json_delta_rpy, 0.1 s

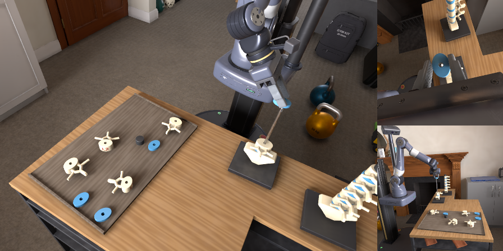R 402 240 300, -12 67 -74, 98 18 1, 33. Base. Camera 988 310 716, -59 -35 -73, -59 80 9

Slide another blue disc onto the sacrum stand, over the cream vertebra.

{"arm": {"position": {"x": -0.5, "y": 0.4, "z": -3.9}, "grip": 0.00}}
